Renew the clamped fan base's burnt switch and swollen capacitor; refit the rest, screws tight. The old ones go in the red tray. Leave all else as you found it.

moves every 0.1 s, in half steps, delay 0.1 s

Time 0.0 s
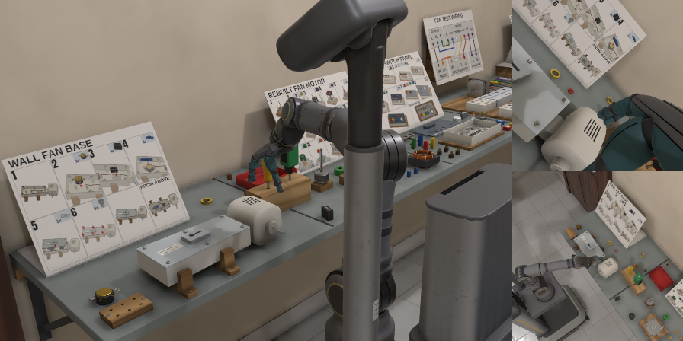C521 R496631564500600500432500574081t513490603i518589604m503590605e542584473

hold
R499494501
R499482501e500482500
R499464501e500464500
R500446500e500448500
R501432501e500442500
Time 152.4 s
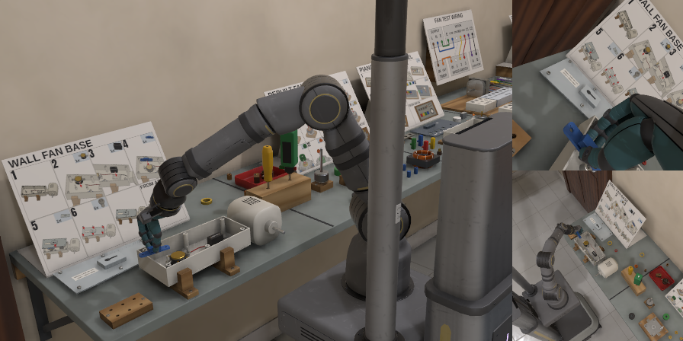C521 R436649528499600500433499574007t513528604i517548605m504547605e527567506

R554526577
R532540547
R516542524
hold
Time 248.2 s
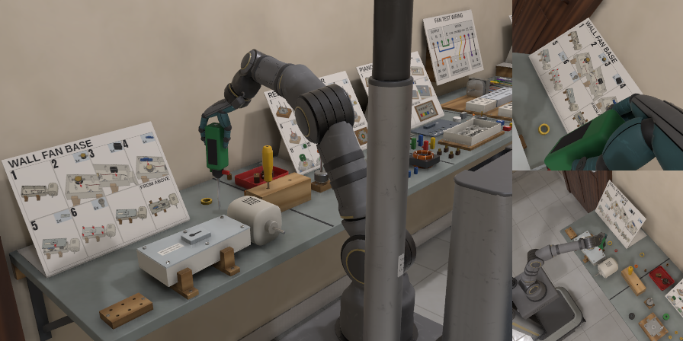C521 R469605572495600502411494545036t514514605i517562605m503562605e524569490

R554462429
R562466418
R558470422
R547476437
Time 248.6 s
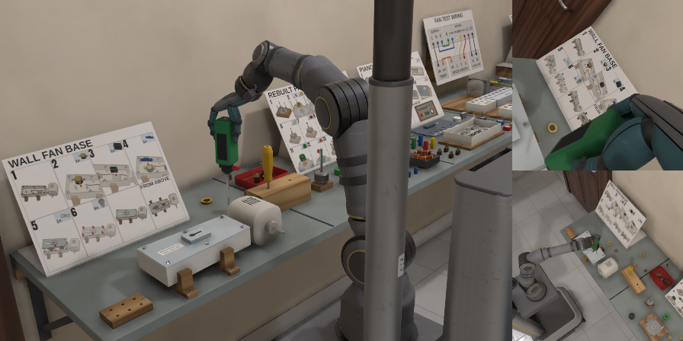C521 R477600561494600502411494545036t514514605i516562605m503562605e535563479

R533484454t501535487
hold
hold
hold
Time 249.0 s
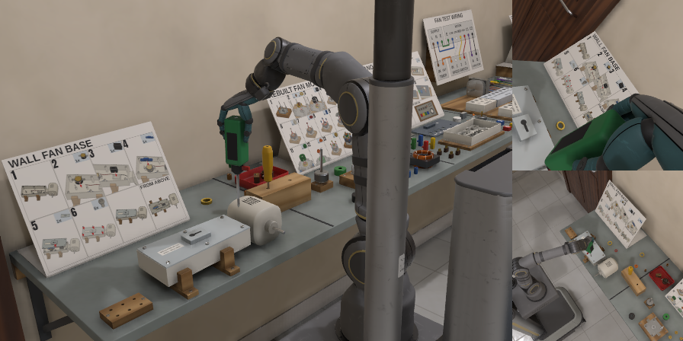C521 R481598555494600502411494545036t513514605i517562605m503563605e541562474

hold
R501496501
B501494500
B503484500
B506471500
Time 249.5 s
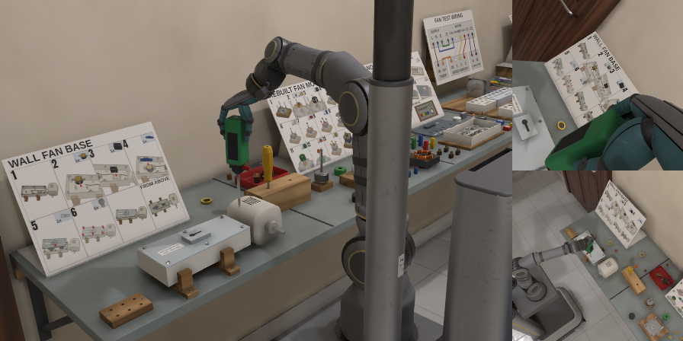C521 R482598555495600502411495545036t512514605i517562605m503563605e542562476

Rt501535488 B508460500
B510449500
B512441500
B513435500
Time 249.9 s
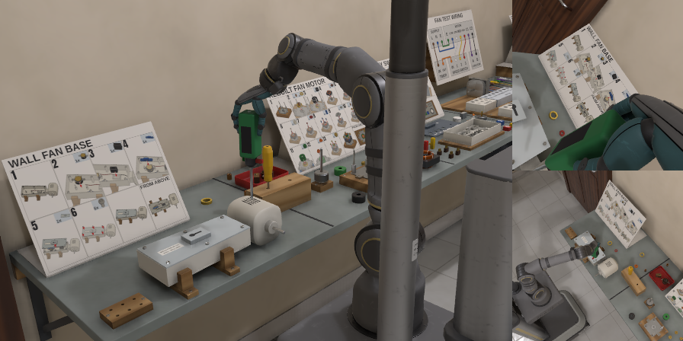C521 R492598570495600502411495545036t511514604i517562605m503563605e553562492

B514431500
B514430500
B514431499
B513434499
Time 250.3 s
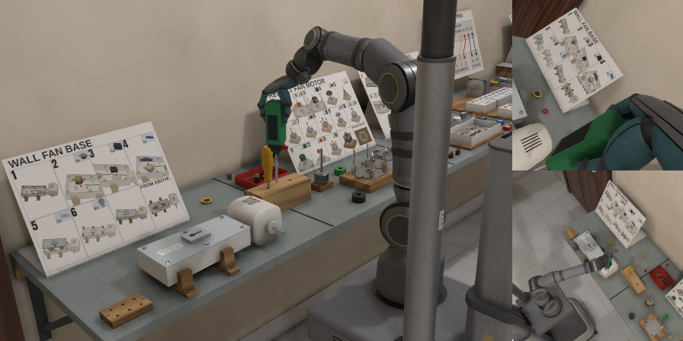C521 R509598592495600502411494545036t510514604i517562605m503563605e570562515

B512439500
B510447500
B508457500
Rt505534489m500486496 B506468500
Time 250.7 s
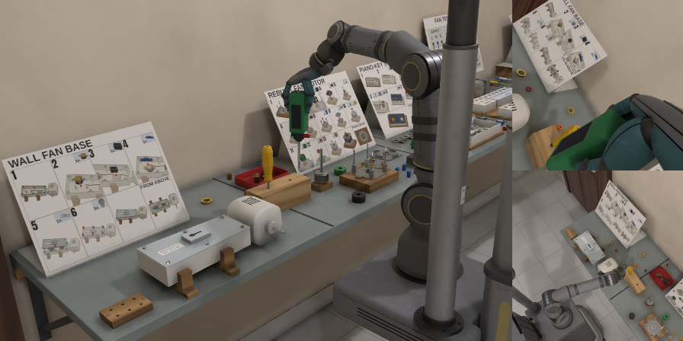C521 R523598612495600501411494545036t510514604i517562605m503563605e583562532

B504480500
hold
hold
hold
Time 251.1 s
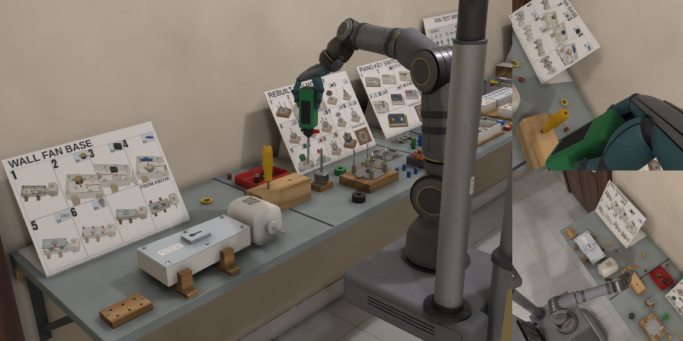C521 R527598618495600501411494545036t512514605i516562605m502563605e586562537

hold
hold
R492508517500506500500
R478520537499516499500
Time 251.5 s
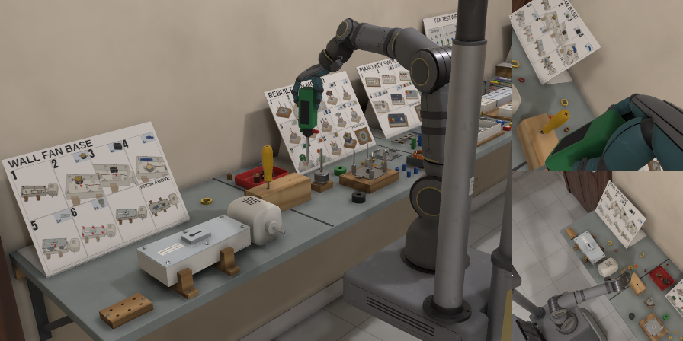C521 R527598617495600502411494545036t512514605i516562605m502563605e586562537

R463536562499528499500
R451546575500536497500
R447552582500540497500t502535488
R448552580500540497500
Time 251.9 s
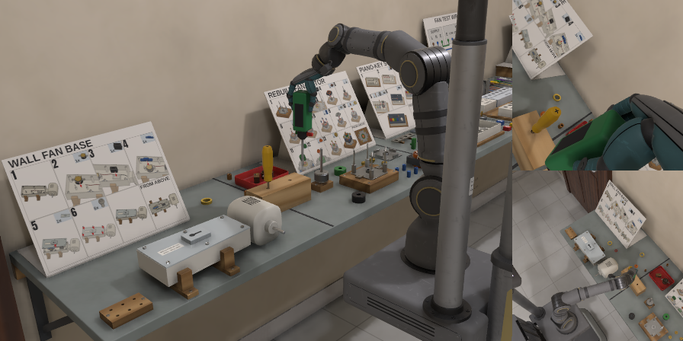C521 R521603626496600501418496557036t512514605i516562605m502563605e578564543

R458552567500532497500
R473548546500522500500
R486536526
hold
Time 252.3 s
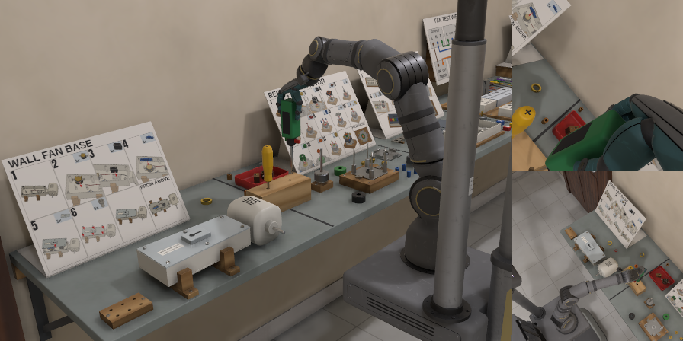C521 R515611636498600501429497570036t512514605i516562605m502563605e570567548

hold
hold
hold
R500500500
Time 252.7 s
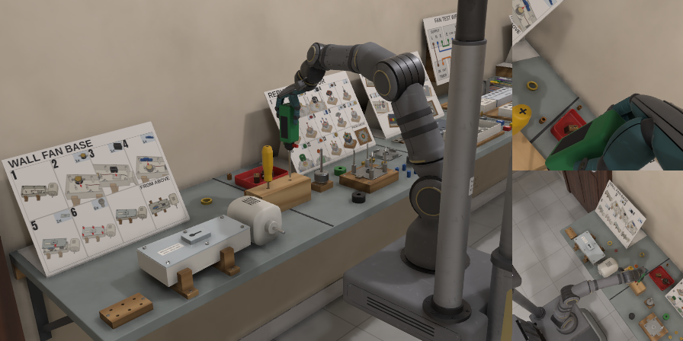C521 R515613637497600502430497571036t512514605i516562605m502563605e570567548

R499504499
R499508499
R500512500
R500518500
R501526501
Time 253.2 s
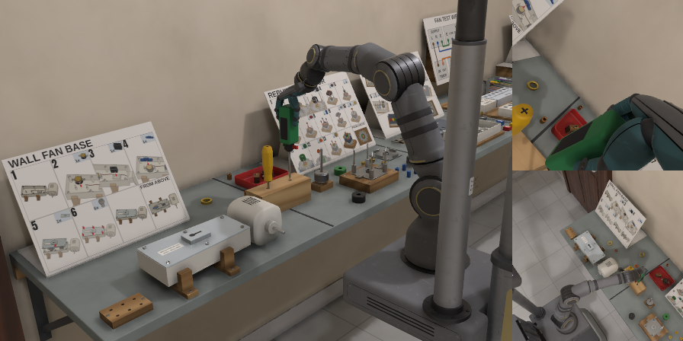C521 R514615636497600502429497571036t512514605i516562605m502563605e570567548

R501534501
R501542501
R500550500
R501554499
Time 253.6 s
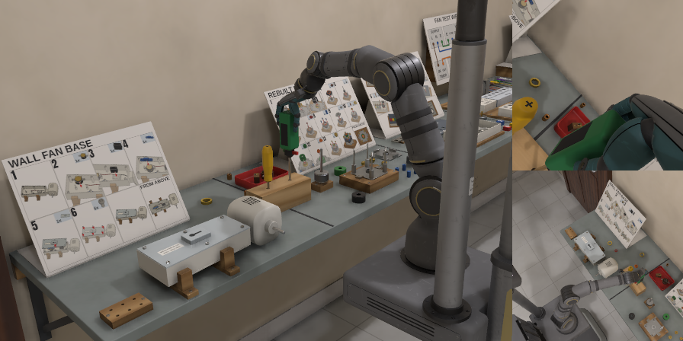C521 R514621637497600502429497571036t512514605i516562605m502563605e569568549

R501552499
R501546501t501527493i501483496m501490497
R500534500t500509499i500494499m500496499
R499524501t500499500i500501500m500501500
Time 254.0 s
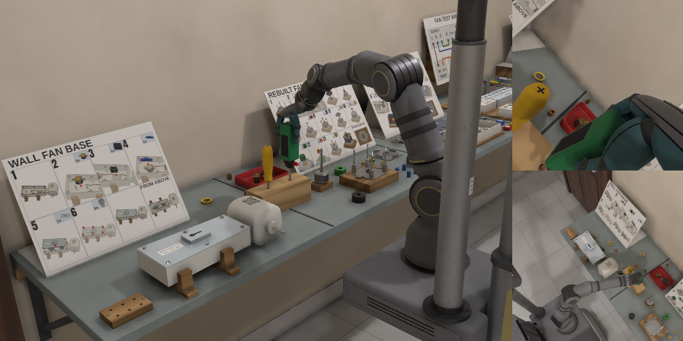C521 R515629636497600502430497571036t511514605i517562605m502563605e569568550

R500512500t500499500i499502500
Rt500499500i500502500m500502500
Rt500499500i500502500m500502500
Rt500495499i500506500m500506500
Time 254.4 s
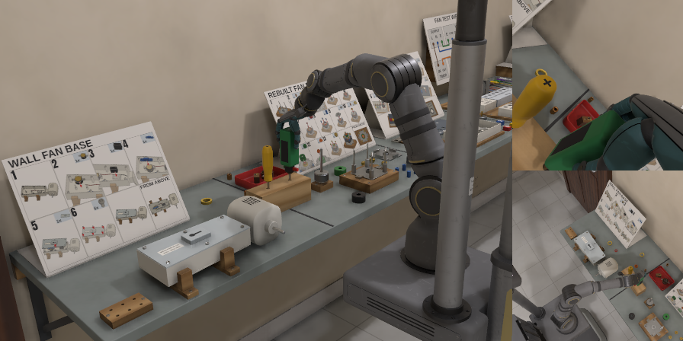C521 R514631636497600502429497571042t511511605i516565605m502565606e569568550

Rt501491499i500510500m501510500
Rt501492500i501509500
Rt501496500
hold
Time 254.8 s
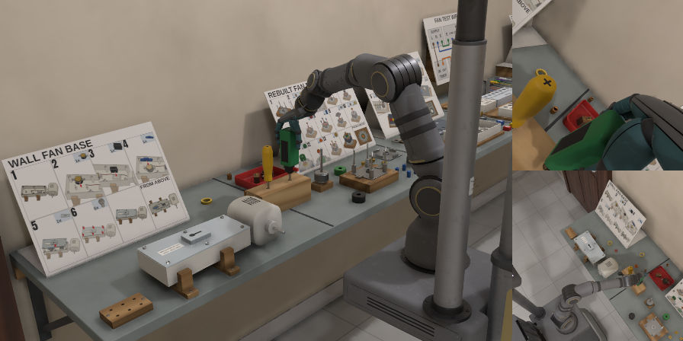C521 R514631636497600502429497571059t512503604i517575605m503575606e569568550

R500498500m501500500
R500496500
R500488500
R501470501
R501446501
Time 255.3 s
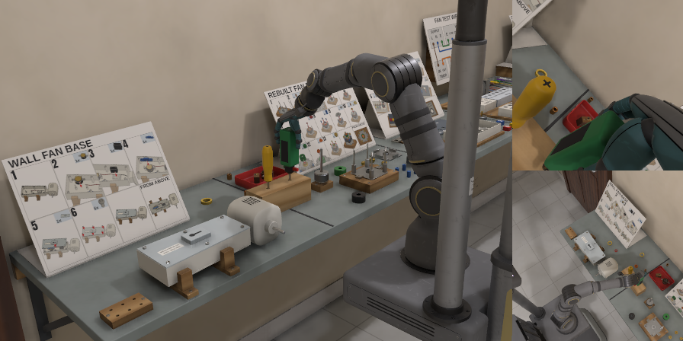C521 R514630636497600502429497571058t512504604i517575605m504575606e569568549

R500416500
R507398490t500497500i500504500m500504500
R525400465499500499500t500491500i500509500m500509500
R545414438t500486499i500513499m500515500
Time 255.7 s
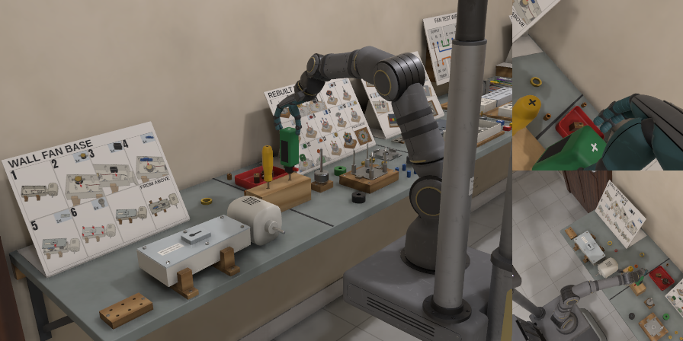C521 R515616635497600502429497571065t512501604i517578606m504578606e571567547

R560434414498500496500i500511499
R568446402
R570454401497500494500
R567460406
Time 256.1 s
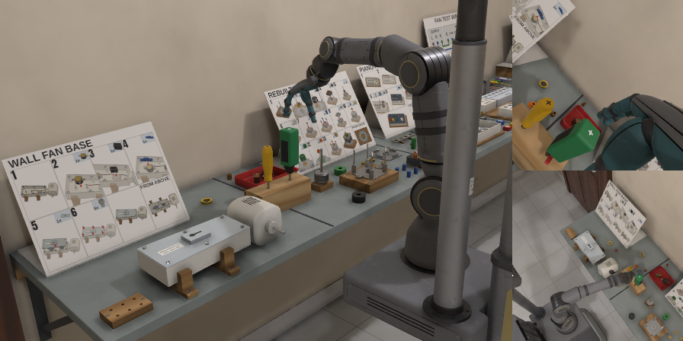C521 R525606621498600502429498571081t512489603i517588605m504590606e585562536

R555468422
R540476441497500497500
R525486465
hold
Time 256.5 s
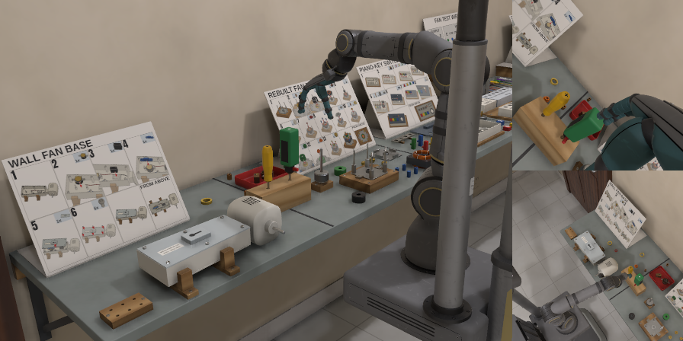C521 R532602610500600501430499571081t512489603i517587605m504590606e597562529

R504498496
hold
hold
hold
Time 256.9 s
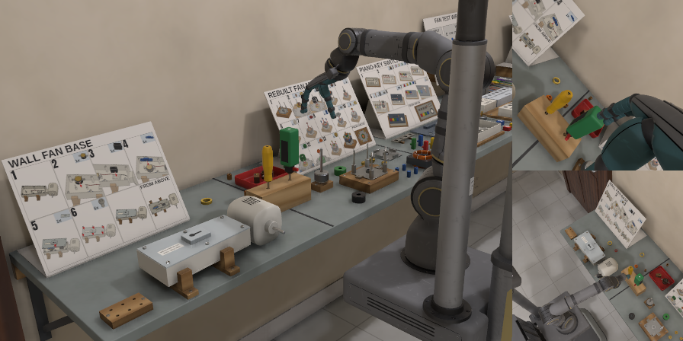C521 R533602610500600500430500571081t512489603i517587605m504590606e597562529

hold
hold
hold
hold
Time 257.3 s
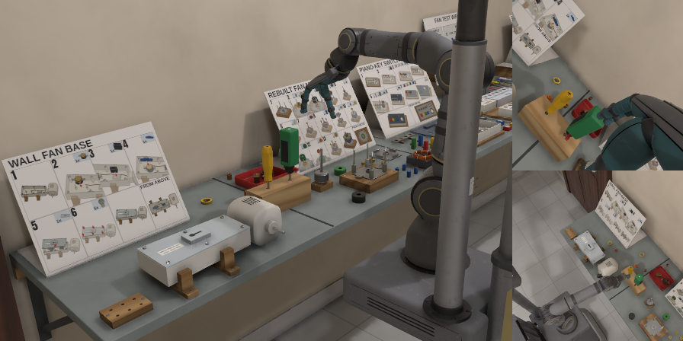C521 R533602610500600500430500571081t512489603i517587605m504590606e597562529

hold
hold
hold
hold
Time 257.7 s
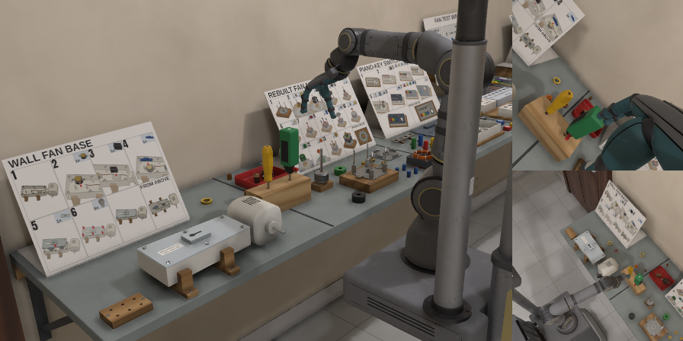C521 R533602610500600500430500571081t512489603i517587605m504590606e597562529

done
